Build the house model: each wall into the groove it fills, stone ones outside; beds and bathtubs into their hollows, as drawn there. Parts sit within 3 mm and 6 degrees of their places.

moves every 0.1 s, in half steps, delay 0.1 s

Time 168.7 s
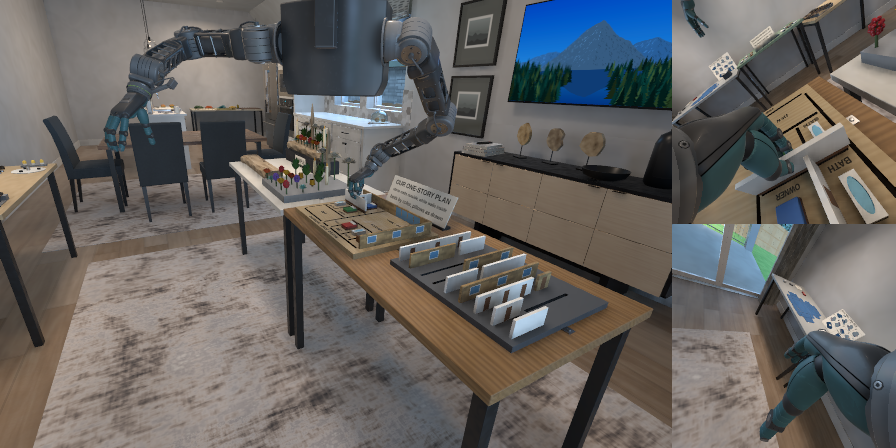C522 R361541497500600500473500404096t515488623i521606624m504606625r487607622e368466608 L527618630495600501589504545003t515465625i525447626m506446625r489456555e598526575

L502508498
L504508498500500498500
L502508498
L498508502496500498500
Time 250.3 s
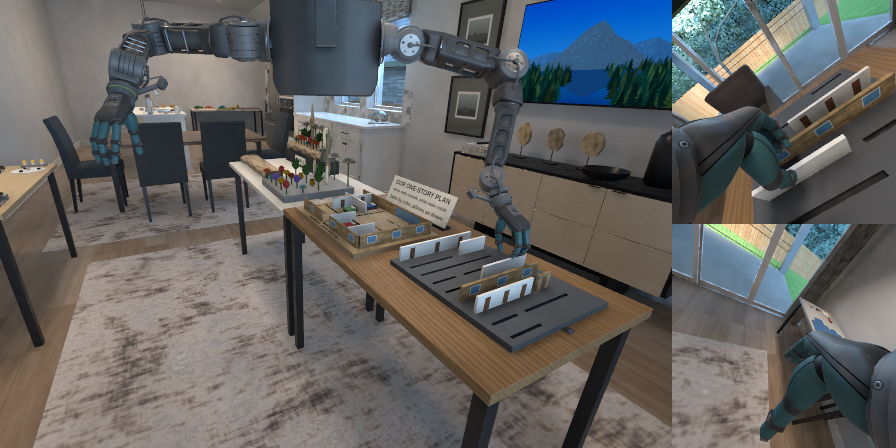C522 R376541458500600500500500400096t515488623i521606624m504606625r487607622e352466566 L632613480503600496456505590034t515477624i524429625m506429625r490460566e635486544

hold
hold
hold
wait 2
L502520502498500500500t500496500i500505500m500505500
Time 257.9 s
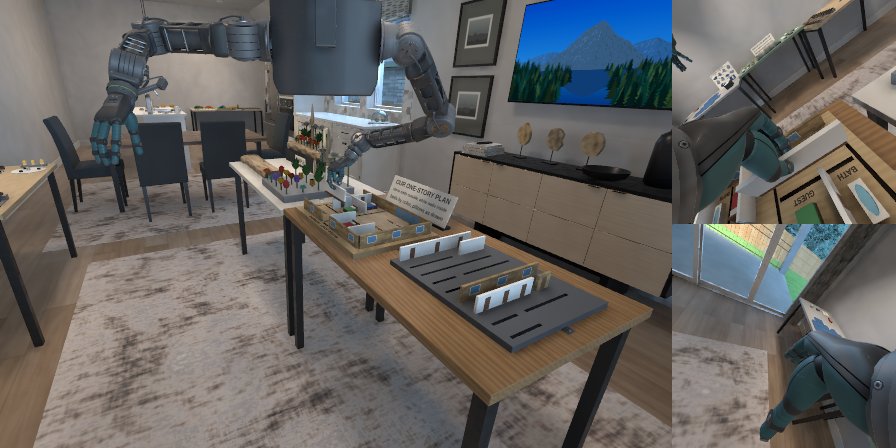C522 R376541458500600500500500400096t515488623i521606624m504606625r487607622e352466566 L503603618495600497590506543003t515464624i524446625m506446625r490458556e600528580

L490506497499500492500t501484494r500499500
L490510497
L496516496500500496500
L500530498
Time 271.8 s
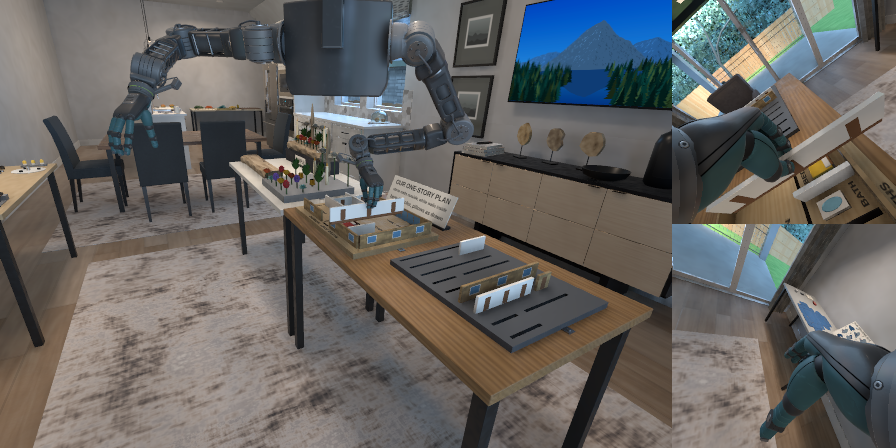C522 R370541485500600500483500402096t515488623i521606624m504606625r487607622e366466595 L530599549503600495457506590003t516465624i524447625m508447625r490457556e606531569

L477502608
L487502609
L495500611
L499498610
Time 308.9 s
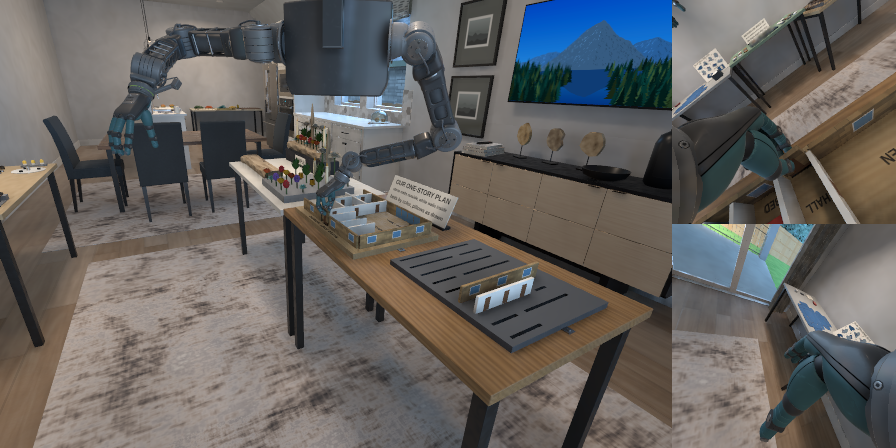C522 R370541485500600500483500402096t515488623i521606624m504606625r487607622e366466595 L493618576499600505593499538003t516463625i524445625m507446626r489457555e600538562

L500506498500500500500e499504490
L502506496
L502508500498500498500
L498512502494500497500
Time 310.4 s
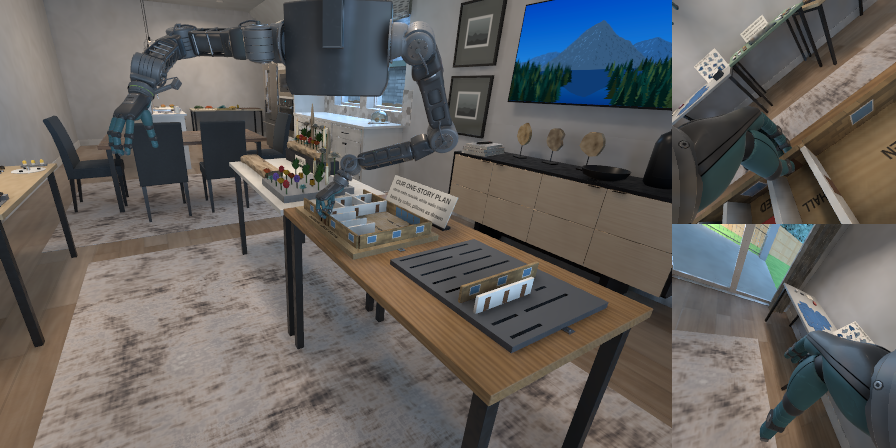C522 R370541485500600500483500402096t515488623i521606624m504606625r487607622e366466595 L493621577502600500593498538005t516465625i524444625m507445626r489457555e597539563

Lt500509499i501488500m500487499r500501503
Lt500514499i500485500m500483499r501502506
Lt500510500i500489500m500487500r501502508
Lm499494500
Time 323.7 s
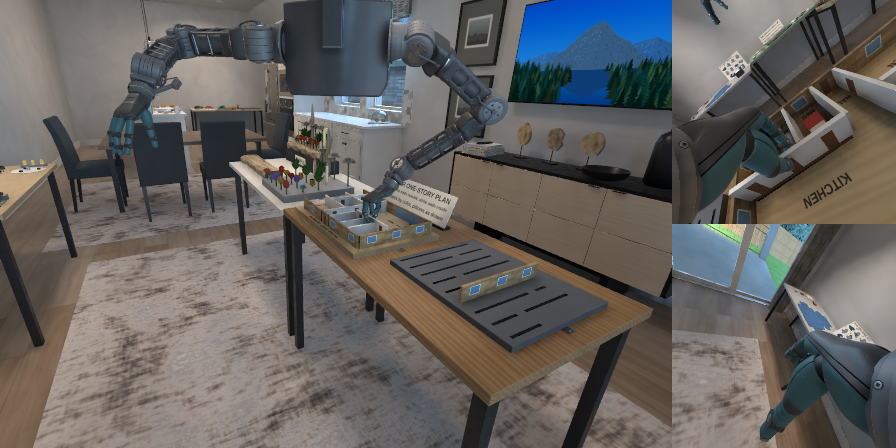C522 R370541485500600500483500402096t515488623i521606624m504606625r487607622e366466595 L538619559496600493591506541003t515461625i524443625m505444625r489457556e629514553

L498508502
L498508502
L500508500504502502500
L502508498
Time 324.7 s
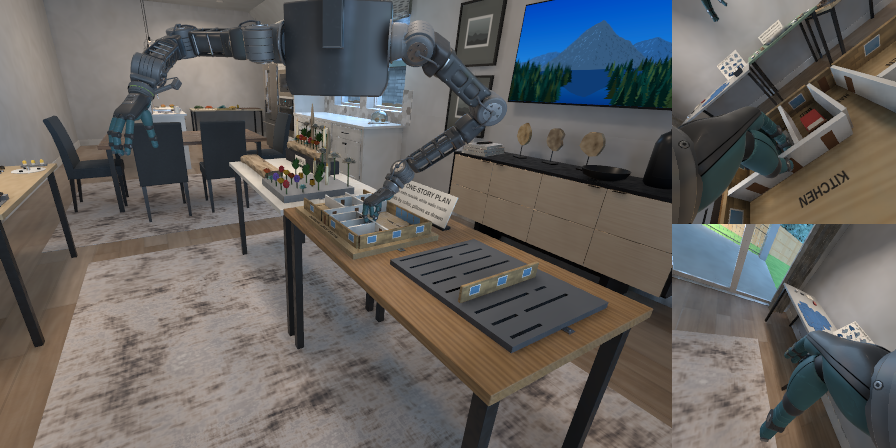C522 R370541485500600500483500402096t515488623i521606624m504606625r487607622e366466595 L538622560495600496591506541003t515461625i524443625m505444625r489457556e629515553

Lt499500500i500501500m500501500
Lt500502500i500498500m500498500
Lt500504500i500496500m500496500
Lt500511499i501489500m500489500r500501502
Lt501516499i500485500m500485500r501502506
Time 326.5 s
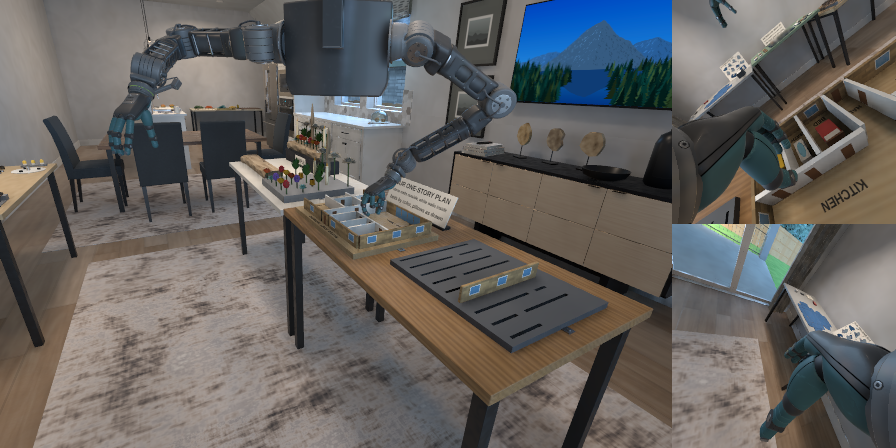C522 R370541485500600500483500402096t515488623i521606624m504606625r487607622e366466595 L538609553495600496591506542034t515478624i523429625m506428626r490460566e634508548

L501496392500472500500
L503498391500464500500
L503500391498462502500e494510480
L503500389498462500500
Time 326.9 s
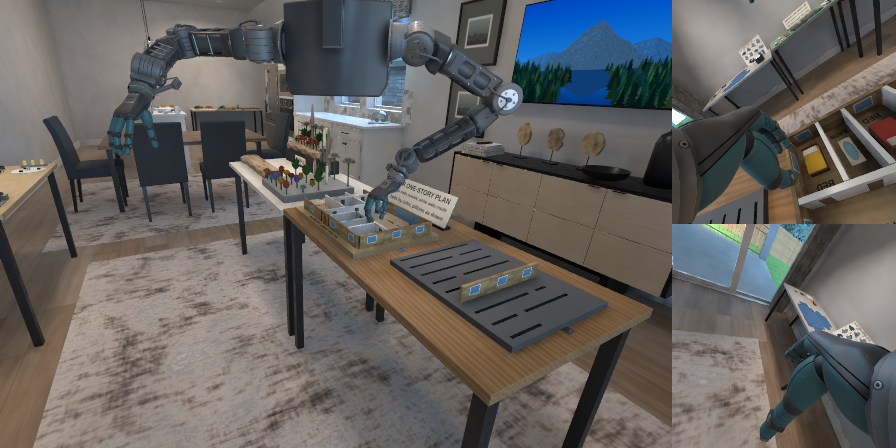C522 R370541485500600500483500402096t515488623i521606624m504606625r487607622e366466595 L539607531496600496581505558034t515478624i523429625m506428626r490460566e635507542

L507500389500460500500
L513500393500460500500
L523500396500460500500
L533500397500462500500
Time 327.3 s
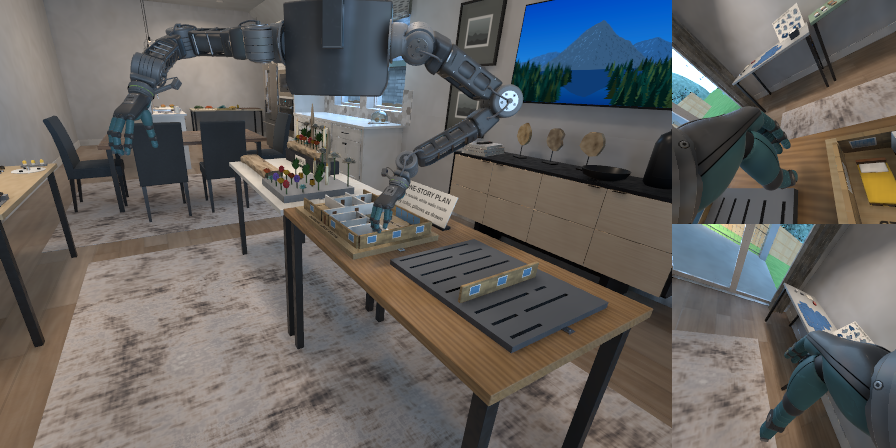C522 R370541485500600500483500402096t515488623i521606624m504606625r487607622e366466595 L541607505498600494558506581034t515478624i523429625m506428626r490460566e632511538

L544500402500462500500
L557498409500460500500
L567500418500460500500e506486481
L578500427498460498500
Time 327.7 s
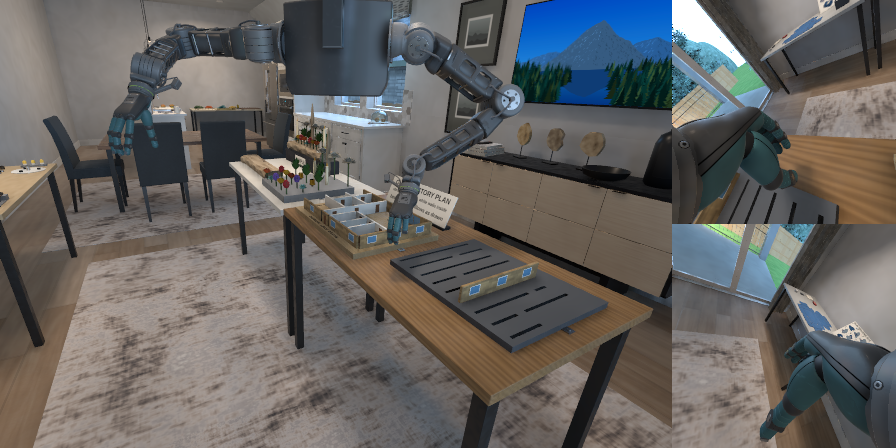C522 R370541485500600500483500402096t515488623i521606624m504606625r487607622e366466595 L550607486499600495536505593034t515478624i523429625m506428626r490460566e632510535

L587500434498462498500
L594502450500462500500
L601500457500460500500
L603500465500460500500
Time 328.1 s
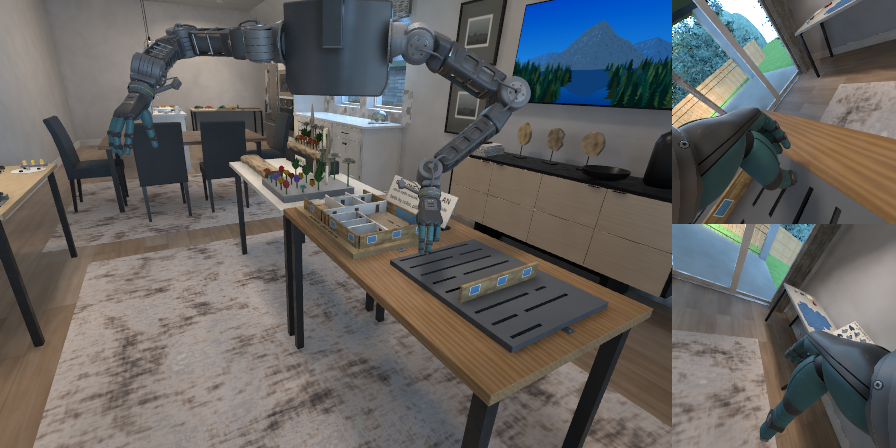C522 R370541485500600500483500402096t515488623i521606624m504606625r487607622e366466595 L568608473501600494508506600034t515478624i523429625m506428626r490460566e635505533

L604500471500462500500
L604500473500462500500
L604500473500462500500e511464483
L604502475500464500500
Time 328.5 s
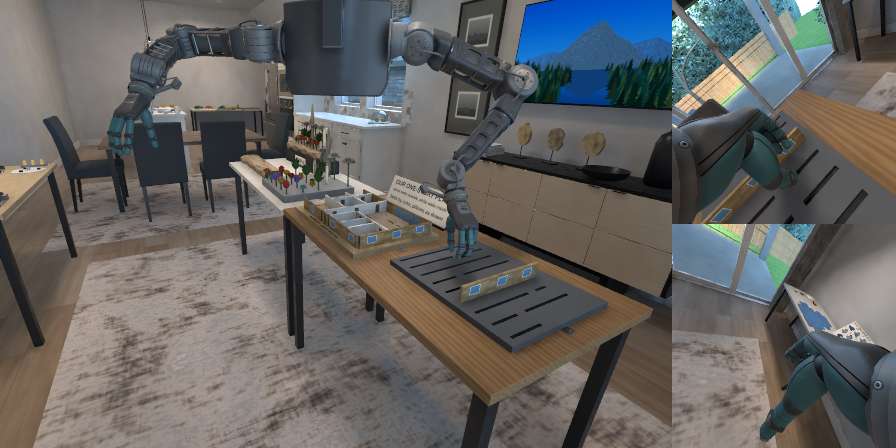C522 R370541485500600500483500402096t515488623i521606624m504606625r487607622e366466595 L593607466502600495475505597034t515478624i523429625m506428626r490460566e639495530

L606502473500470498500
L598510478502480498500
L583524481500488500500
L557530487
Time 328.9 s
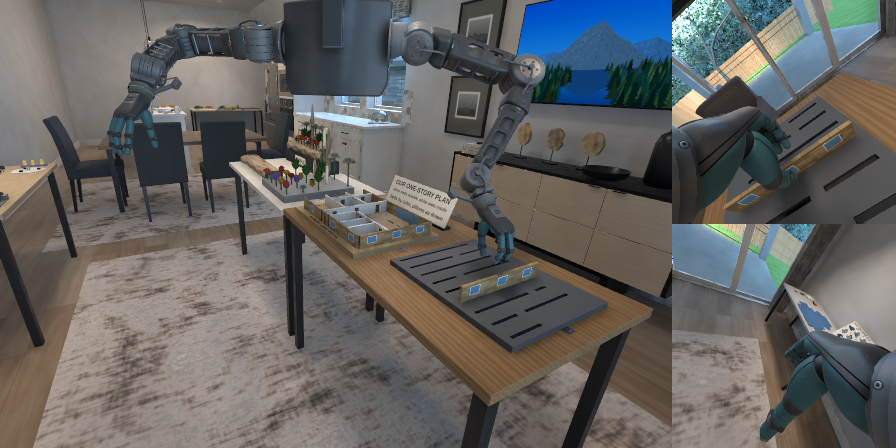C522 R370541485500600500483500402096t515488623i521606624m504606625r487607622e366466595 L613608461503600496458505591034t515478624i523429625m506428626r490460566e640491528

L526528496
L506518498
hold
hold
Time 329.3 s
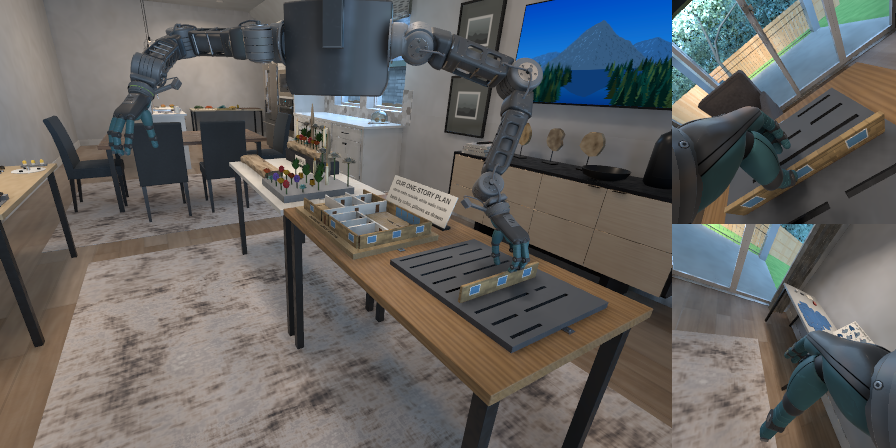C522 R370541485500600500483500402096t515488623i521606624m504606625r487607622e366466595 L620614459503600495456505590034t515478624i523429625m506428626r490460566e639494530

L498500500
hold
hold
hold
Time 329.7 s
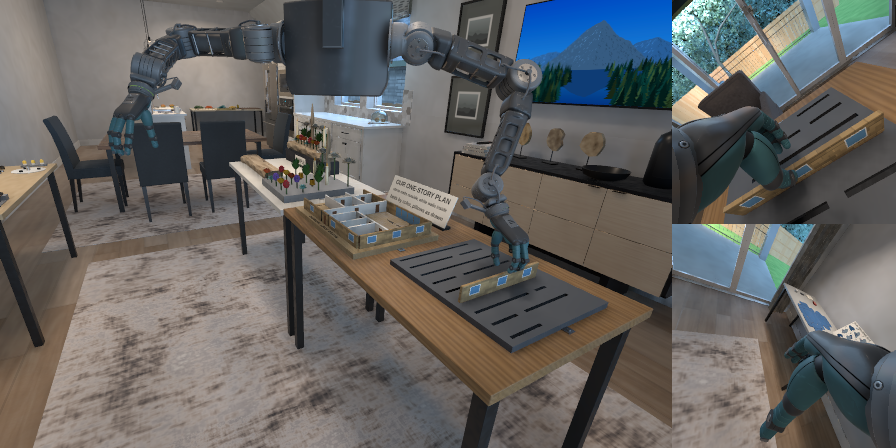C522 R370541485500600500483500402096t515488623i521606624m504606625r487607622e366466595 L620614459503600495456506590034t515478624i523429625m506428626r490460566e639495530

L502520500t500495500i500505500m500506500
L502540502
L500546504i500505500m500506500
L500534500500500498500t500496500i500506500m500506500
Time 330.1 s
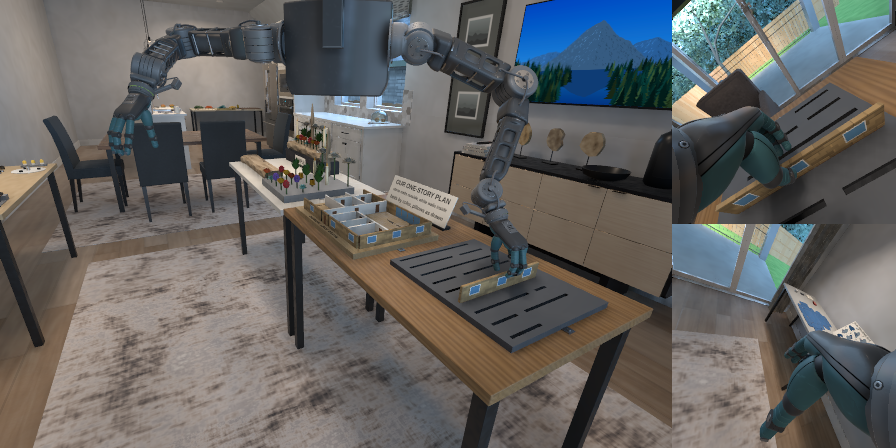C522 R370541485500600500483500402096t515488623i521606624m504606625r487607622e366466595 L620619460503600495456505590026t515474624i523433626m506433626r490460566e637499531

L502520500t500496500i500505500m500506500
L500506500t500496500i500506500m500506500
Lt500496500i500506500m500506500
Lt500496500i500506500m500506500
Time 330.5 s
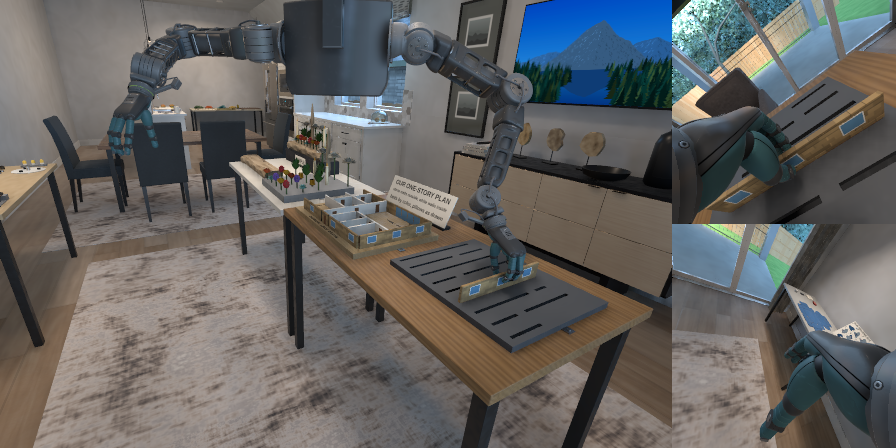C522 R370541485500600500483500402096t515488623i521606624m504606625r487607622e366466595 L620623460504600495456506590015t515470624i524439626m506440626r490460566e635504532

Lt500496500i500506500m500506500
Lt499495500i500506500m500506500
Lt499495500i500506499m500503499
Lt500495499i500502499m500503498
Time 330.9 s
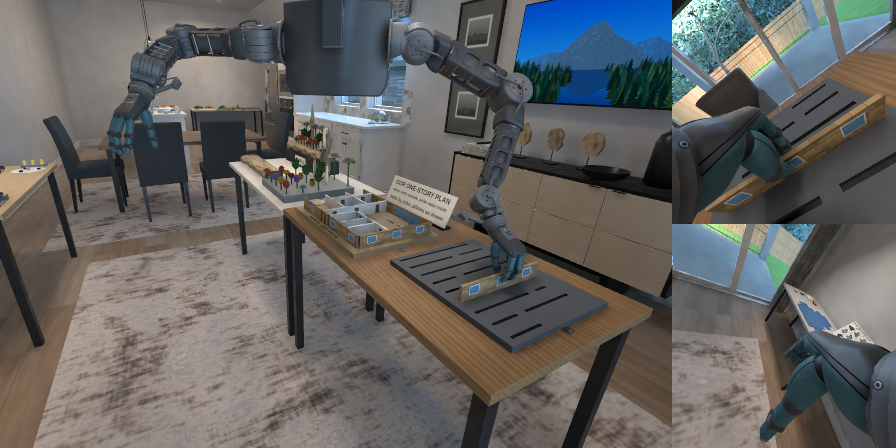C522 R370541485500600500483500402096t515488623i521606624m504606625r487607622e366466595 L620623460504600495456506590005t515466625i524446626m506446626r490460566e636504532

Lt501489496i499504498m499505497r500499498
Lt502482493i498507497m499508496r500500497
Li498508496m499508495
Lt502483494i498510496m500510495r500500497
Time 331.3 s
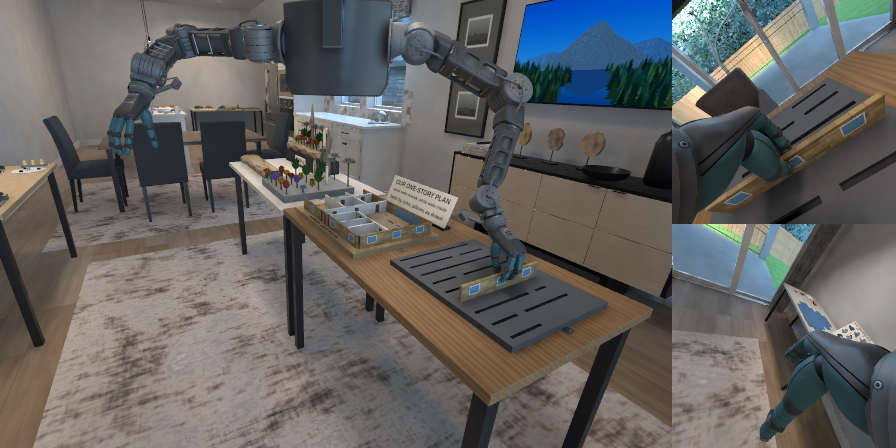C522 R370541485500600500483500402096t515488623i521606624m504606625r487607622e366466595 L620623460504600495456506590003t515464624i524446626m506446626r490460563e635504532

Lr500500497
Lt502483494
L500496500r500500497
L500482500
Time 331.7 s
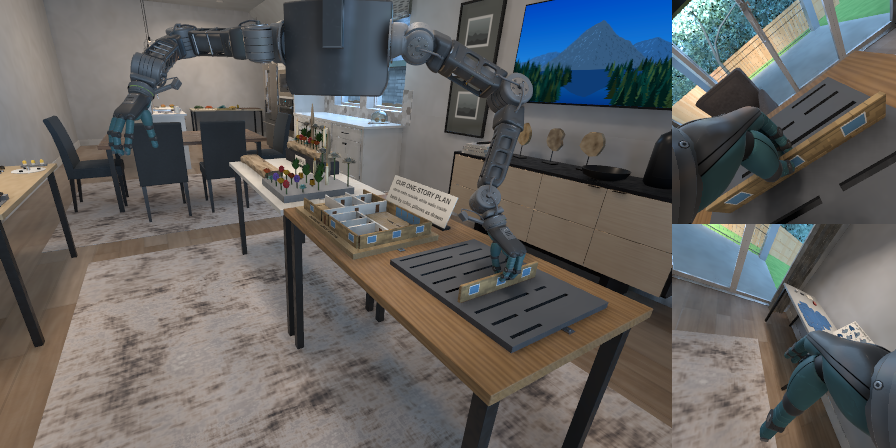C522 R370541485500600500483500402096t515488623i521606624m504606625r487607622e366466595 L620623460504600495456506590003t516465624i525447625m508447625r490460560e636504532

L500462500
L494434501r500499498
L484414505
L461412513
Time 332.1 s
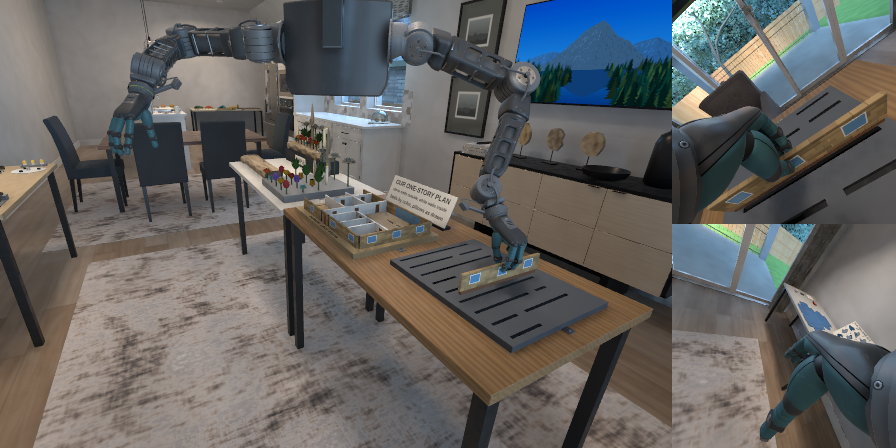C522 R370541485500600500483500402096t515488623i521606624m504606625r487607622e366466595 L619613460504600495456506590003t516465624i525447625m508447625r490459558e638496531

L434428526500502502500r500499499
L411460536500508502500
L401484539500514500500
L397498541502522500500t502482494r500499499
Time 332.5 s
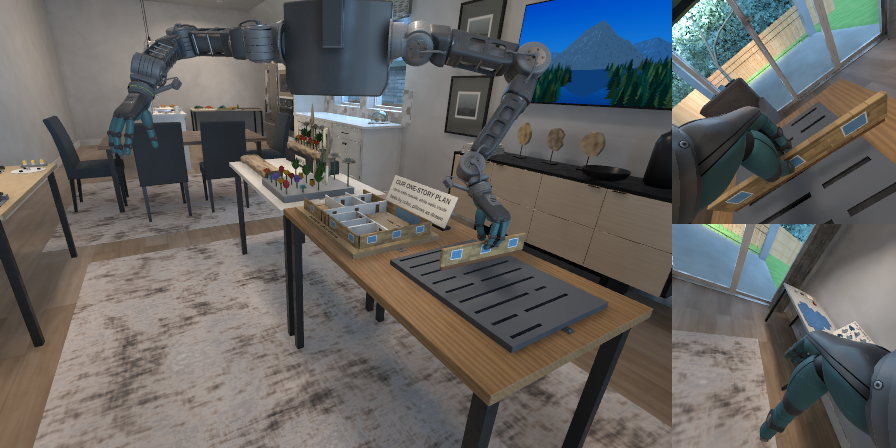C522 R370541485500600500483500402096t515488623i521606624m504606625r487607622e366466595 L605600465503600495459506591003t516465624i525447625m508447625r490458556e641484526

L397500539500528500500
L397500539500534500500e491540513
L397500539500540500500e489540515
L397498537500544500500e489538515
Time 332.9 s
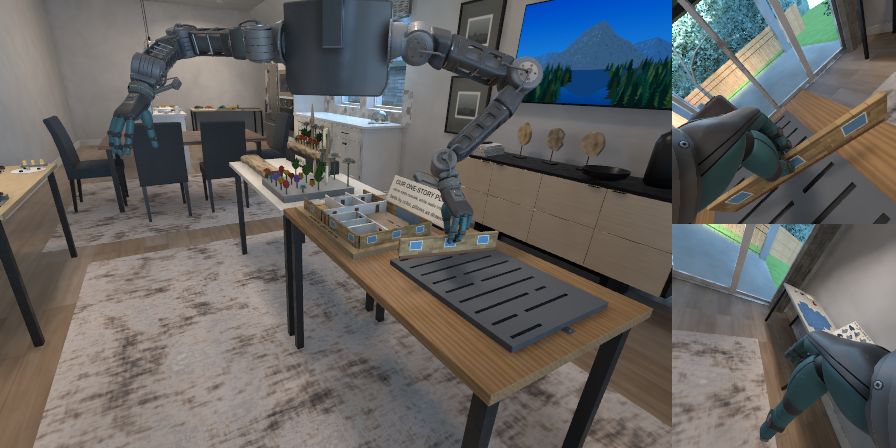C522 R370541485500600500483500402096t515488623i521606624m504606625r487607622e366466595 L582600474503600495480506598003t516465624i525447625m508447625r490457556e640493530

L397500543500546500500
L397500541500546502500
L397500539500546502500
L399500541500548500500
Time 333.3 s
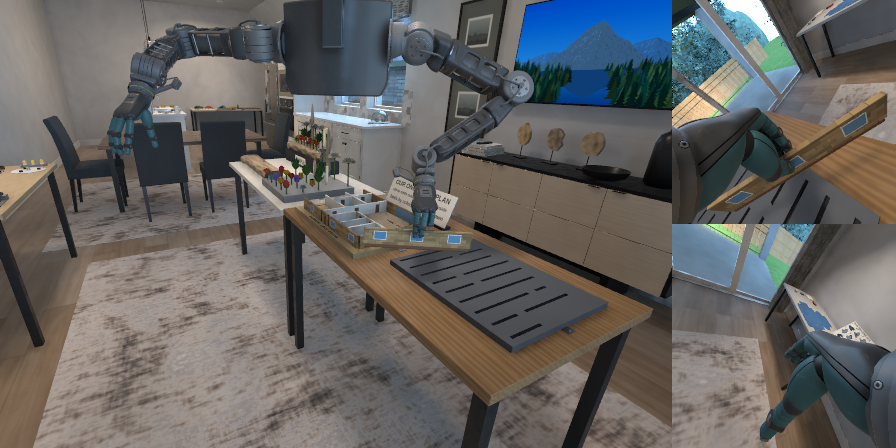C522 R370541485500600500483500402096t515488623i521606624m504606625r487607622e366466595 L557600483500600494518506598003t516465624i525447625m508447625r490457556e636504534

L399498543500548500500
L402498548502546500500
L402500552502546502500
L407500560500546502500e473540494
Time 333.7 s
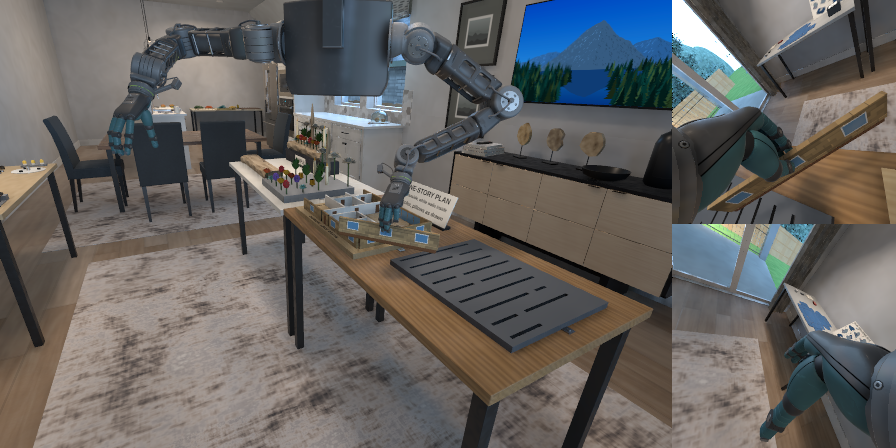C522 R370541485500600500483500402096t515488623i521606624m504606625r487607622e366466595 L538600491499600495547505588003t516465624i525447625m508447625r490457556e632512535

L411500564500546500500t503482494
L416500569500546500500
L420500577502546500500
L427500584502546500500
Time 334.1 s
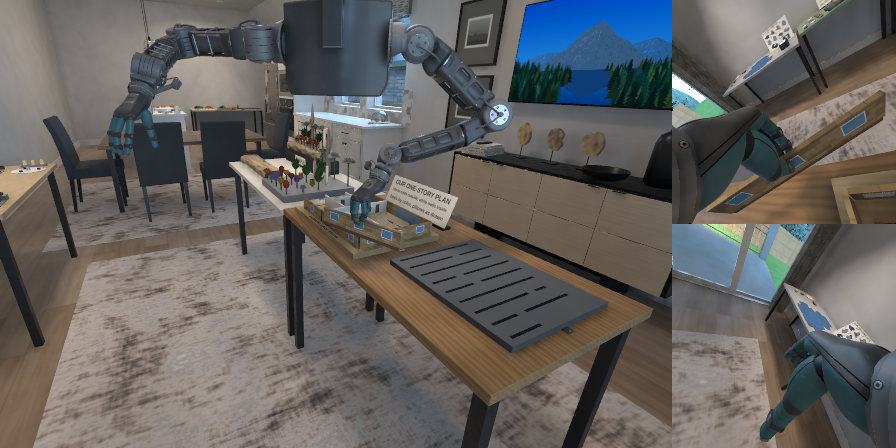C522 R370541485500600500483500402096t515488623i521606624m504606625r487607622e366466595 L519600506497600495574505567003t516465625i525447625m508447625r490457556e625521534

L433500586500548500500
L440500593500548502500
L448498597502546502500e471526486
L456498602502546500500e473524484
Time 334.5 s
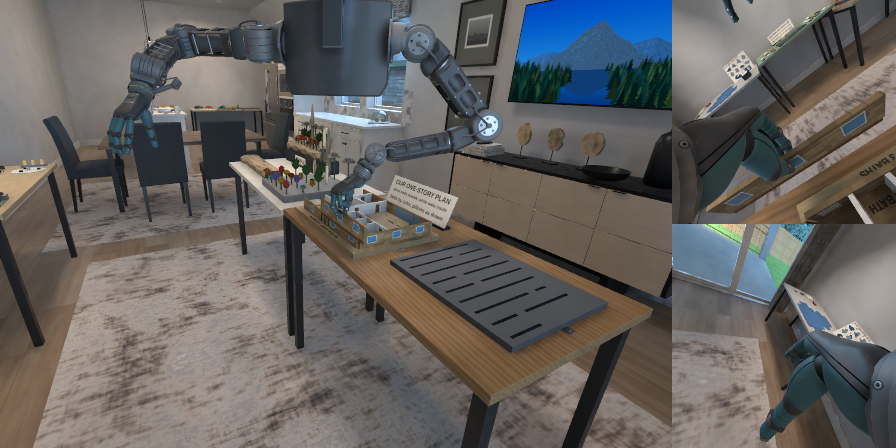C522 R370541485500600500483500402096t515488623i521606624m504606625r487607622e366466595 L505600525495600496592506538003t517465625i525447625m508447625r490457556e619528534

L465500603500546500500e471524486
L473500609502546500500e471522490
L481500610502546500500
L487498609502548500500
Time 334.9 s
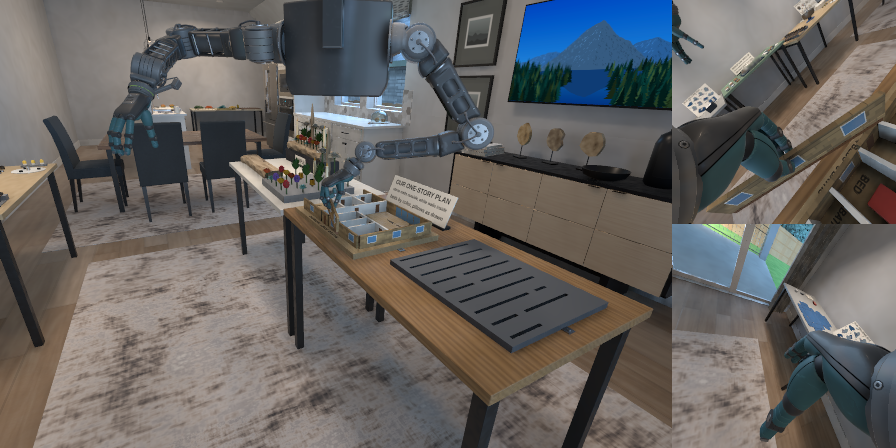C522 R370541485500600500483500402096t515488623i521606624m504606625r487607622e366466595 L498600547495600498600505505003t517465625i525447625m508447625r490457556e613533531

L493498611502548500500
L499500610500546500500t503481493i497509497m498509496
L503500612500546500500
L507498612502546500500e459522493
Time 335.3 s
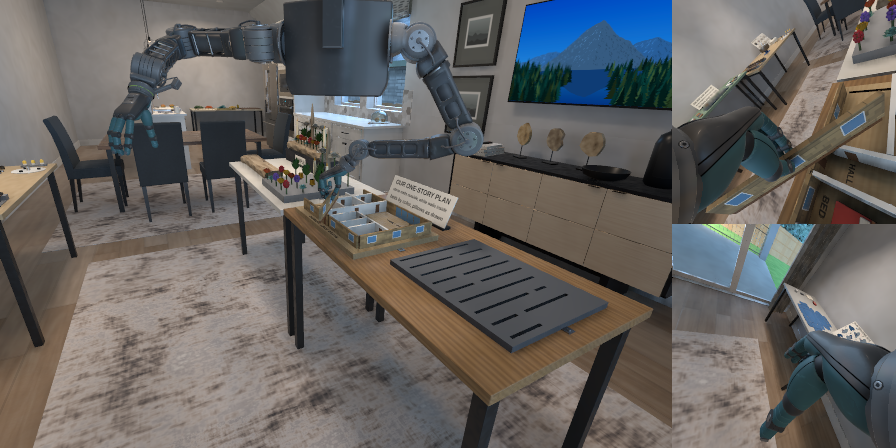C522 R370541485500600500483500402096t515488623i521606624m504606625r487607622e366466595 L497600574495600500594505467003t517465624i525446626m507447626r490457556e605538531

L509498610502546500500e453524494
L509498610502546500500e450526500
L512498613502546500500e442528507
L511498611502546500500
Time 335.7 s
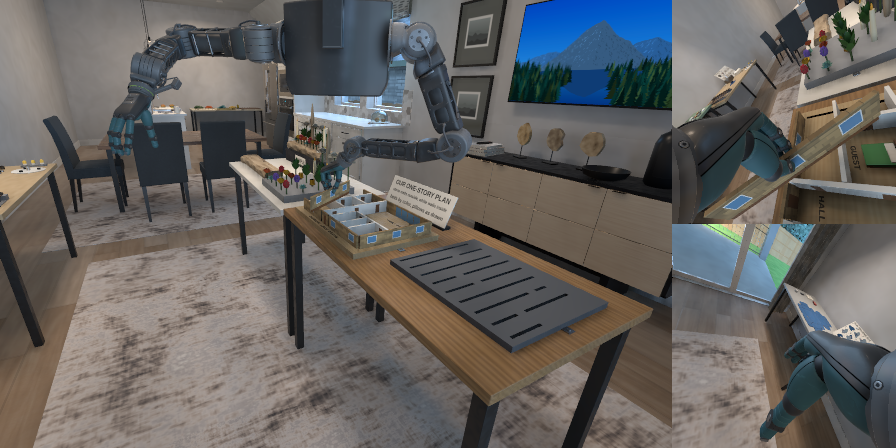C522 R370541485500600500483500402096t515488623i521606624m504606625r487607622e366466595 L499600594495600502580505440003t517465624i525446626m507447626r490457556e597542530

L511498611500546500500
L511498611500542500500
L512498613502536498500
L511498611502530498500
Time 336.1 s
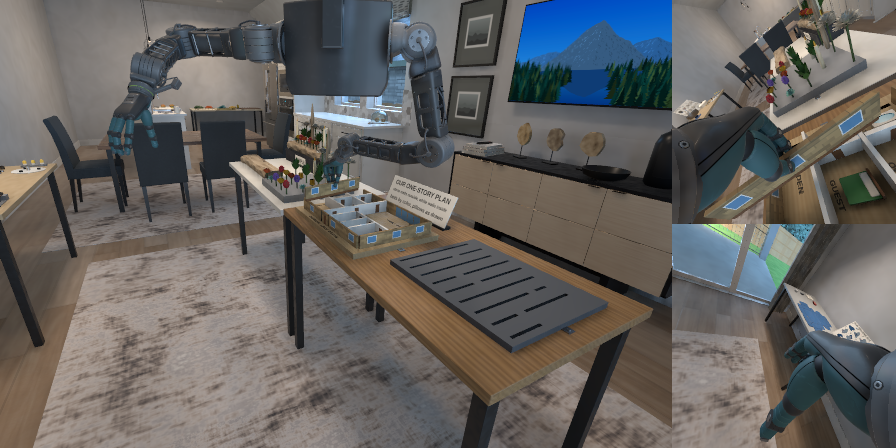C522 R370541485500600500483500402096t515488623i521606624m504606625r487607622e366466595 L502600621496600503555504416003t517465624i525446626m507447626r490457556e581549537

L509498610502524500500e462506571
L511502603500516500500e487496587
L512506591500508500500e508486594
L509512555e509488561
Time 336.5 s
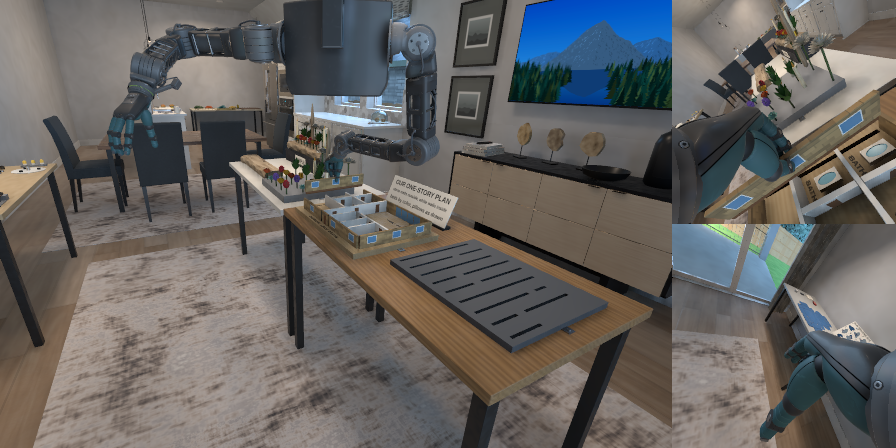C522 R370541485500600500483500402096t515488623i521606624m504606625r487607622e366466595 L504601643497600503543504410003t517465624i525446626m507447626r490457556e576548555

L504516520e504494524
L500514500500500500500e498500502
Le498500500
hold
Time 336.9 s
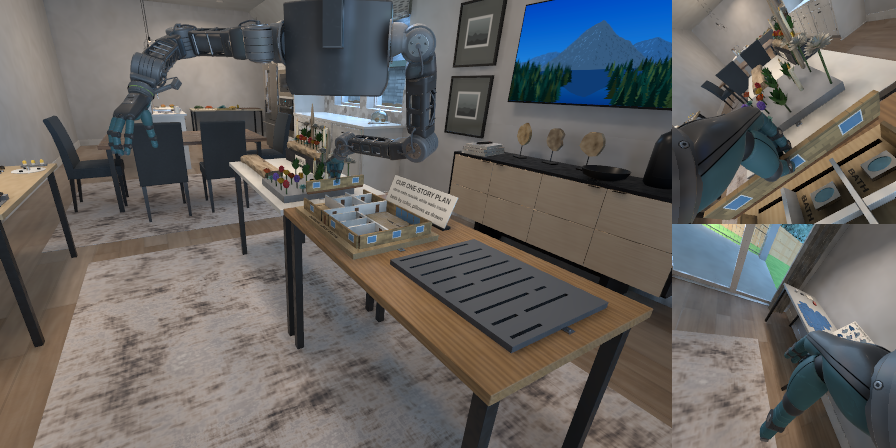C522 R370541485500600500483500402096t515488623i521606624m504606625r487607622e366466595 L504603645497600503543504410003t517465624i525446626m507447626r490457556e577548558

hold
hold
hold
L493502507500508500500e489502507
L485506511500514498500e477502514
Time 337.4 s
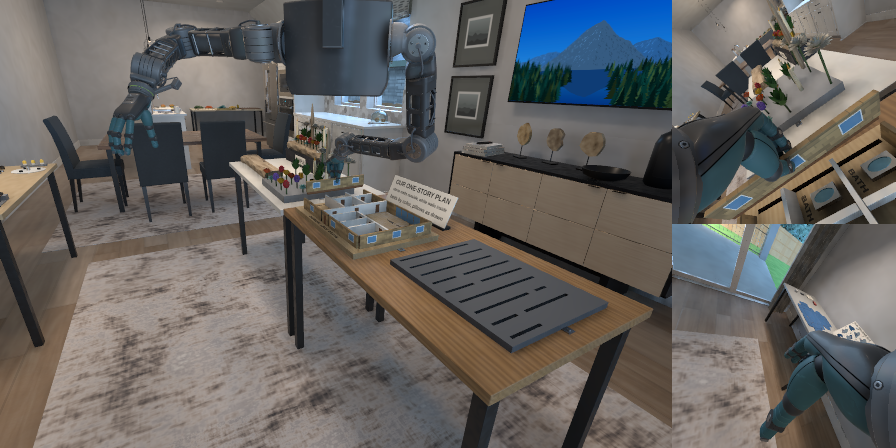C522 R370541485500600500483500402096t515488623i521606624m504606625r487607622e366466595 L504604646497600503541504409003t517465624i525446626m507447626r490457556e576548558

L485508509e485498515
L494514504e501494514
L502528502e511494517
L502544500e510494519
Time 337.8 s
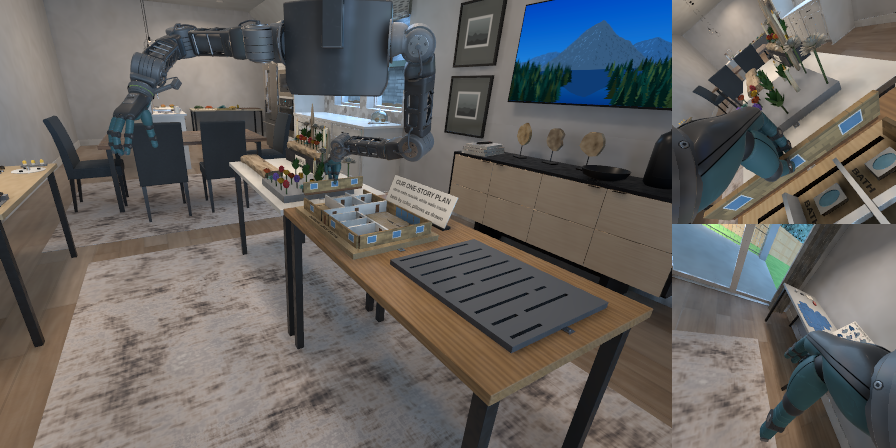C522 R370541485500600500483500402096t515488623i521606624m504606625r487607622e366466595 L502607647498600504538504407003t517465624i525446626m507447626r490457556e575547562

L500550500e501496512
L500548500e492500505
L500534500e490502501
L500518502t501482493i497510496m499508496e494500499
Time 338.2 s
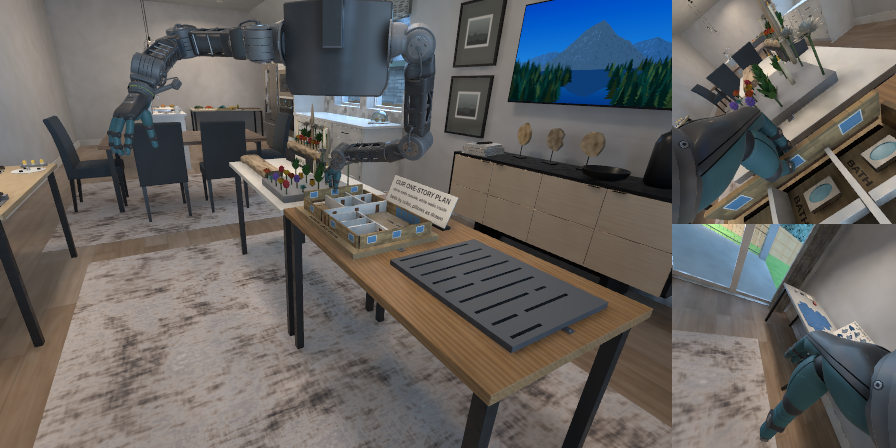C522 R370541485500600500483500402096t515488623i521606624m504606625r487607622e366466595 L502616647498600503538504407003t517465624i525446626m507447626r490457556e574547563

Le498500500
L500502500
hold
hold
hold
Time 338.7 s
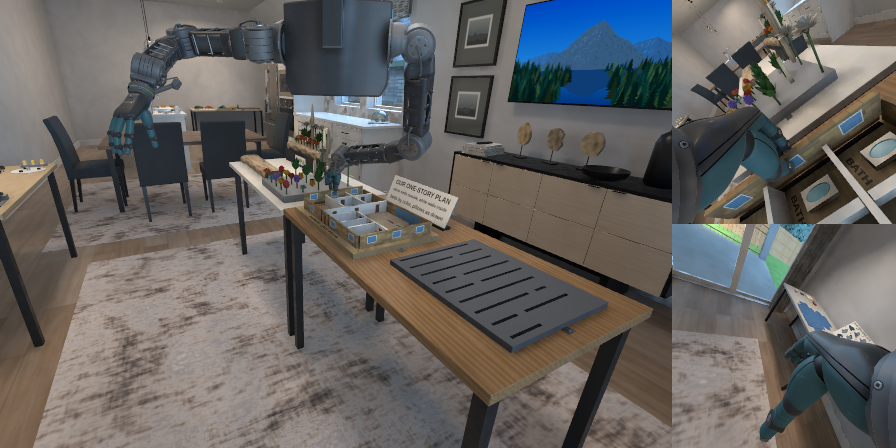C522 R370541485500600500483500402096t515488623i521606624m504606625r487607622e366466595 L502618647498600504538504407003t516465624i524446626m507447626r490457556e573547563

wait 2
L506502496502500500500
L509506493504500498500
L507510493
L502510498
L498510500
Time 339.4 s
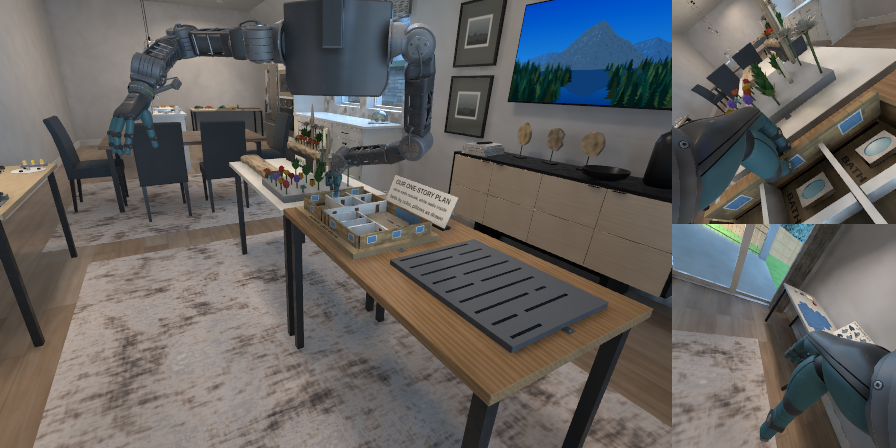C522 R370541485500600500483500402096t515488623i521606624m504606625r487607622e366466595 L504619646499600505538505408003t516465624i524446626m507447626r490457556e574547562

L498508498
L498508498
L498508500
L500508500500500502500
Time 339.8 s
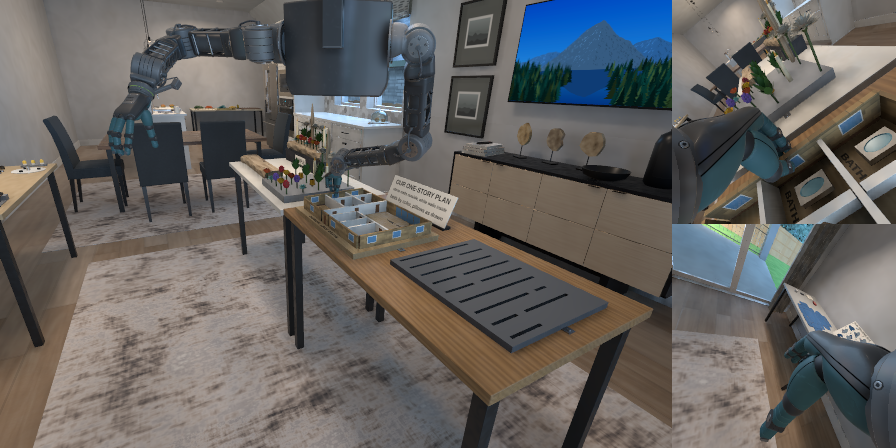C522 R370541485500600500483500402096t515488623i521606624m504606625r487607622e366466595 L503621646499600505538505408003t516465624i524446626m507447626r490457556e573547562

L500508500498500504500
L502506500
hold
hold
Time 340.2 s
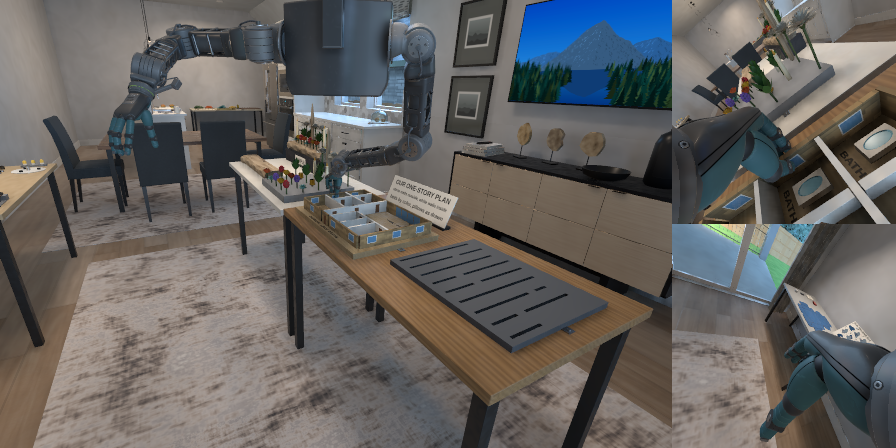C522 R370541485500600500483500402096t515488623i521606624m504606625r487607622e366466595 L503622646497600505538505408003t516465624i524446626m507447626r490457556e573547562

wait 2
Lt501491497i499505498m499504498
Lt501500500i500501500m500501500
Lt500502500i500498500m500498500
Lt500504500i500496500m500495500
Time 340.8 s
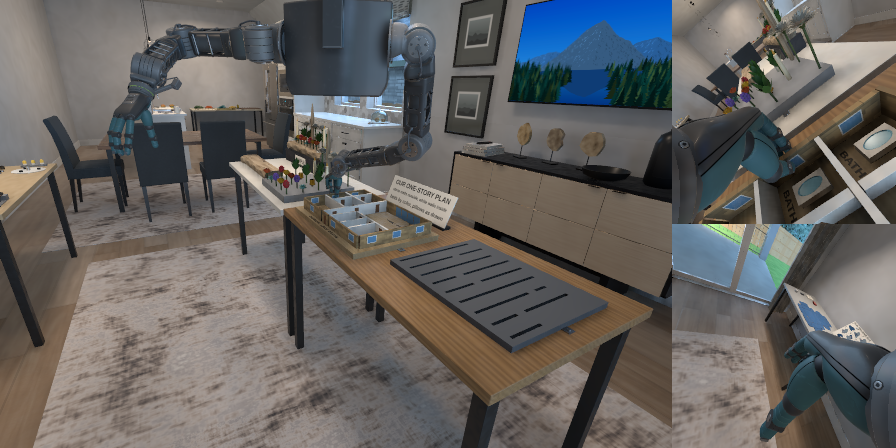C522 R370541485500600500483500402096t515488623i521606624m504606625r487607622e366466595 L503622646497600504538505408005t517466624i524446626m507447626r490457556e573547562

Lt499509500i500488500m500488499r500501502
Lt499513500i499484500m500484500r500502506
Lt499507500i499488500m500488500r500502508
Lt499502500i500495499m499494500r500502506
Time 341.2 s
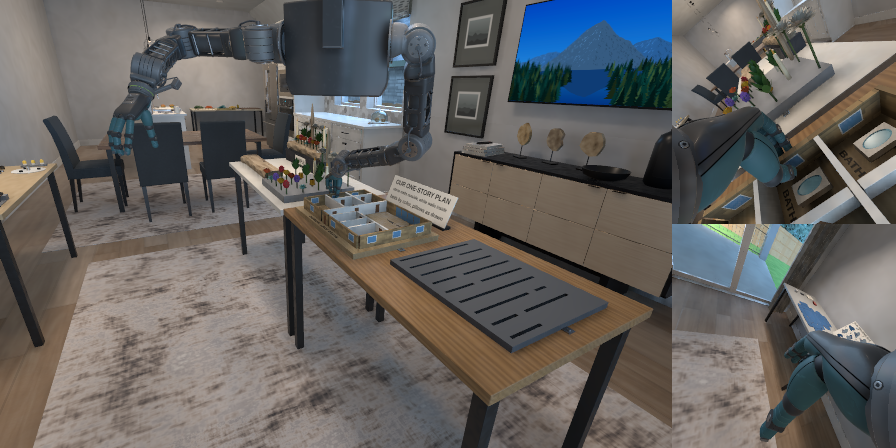C522 R370541485500600500483500402096t515488623i521606624m504606625r487607622e366466595 L503623646497600504538505408023t516474625i524436626m507436625r490458558e573547562

Lr500501504
Lr500500503
Lt500499500
hold
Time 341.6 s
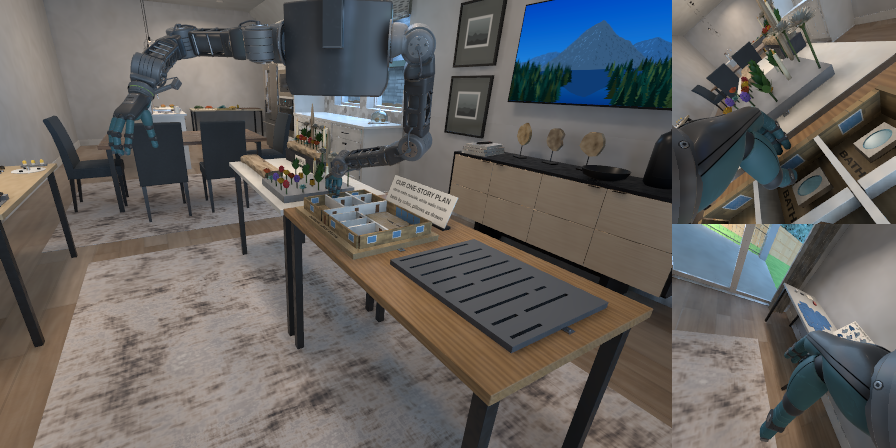C522 R370541485500600500483500402096t515488623i521606624m504606625r487607622e366466595 L503623646497600504538505408031t515476625i524431625m506430625r490460565e573547562

L500490500
L500472500
L500450498
L500430498
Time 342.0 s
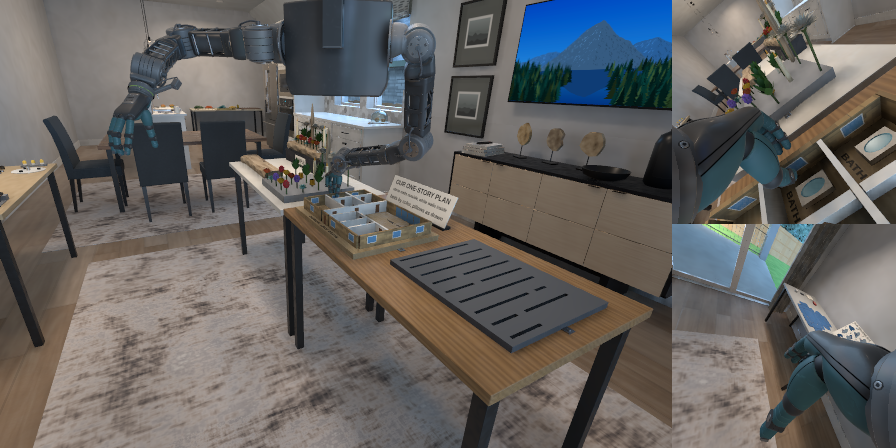C522 R370541485500600500483500402096t515488623i521606624m504606625r487607622e366466595 L504617646497600505538505408030t515476625i524431625m506430625r490459566e575547562

L499414488
L500408472
L500416448
L498432426
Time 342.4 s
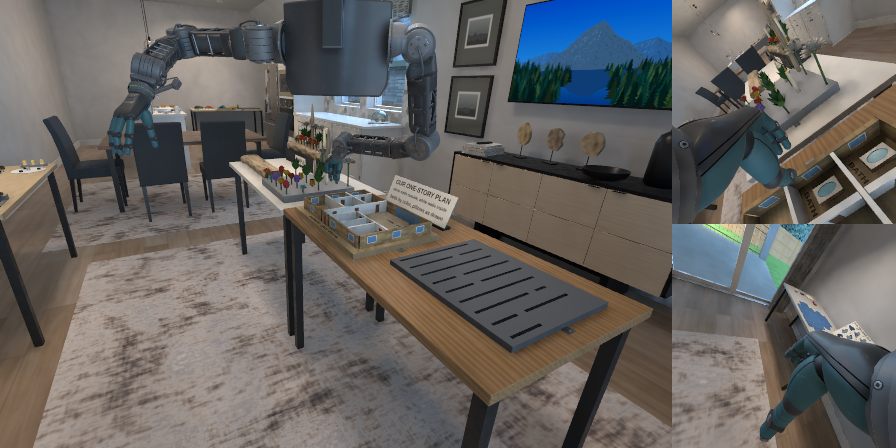C522 R370541485500600500483500402096t515488623i521606624m504606625r487607622e366466595 L503598640497600505538506408030t515476625i524431625m506430625r490459566e581546559

L498452408
L497468398
L497478396
L497482396
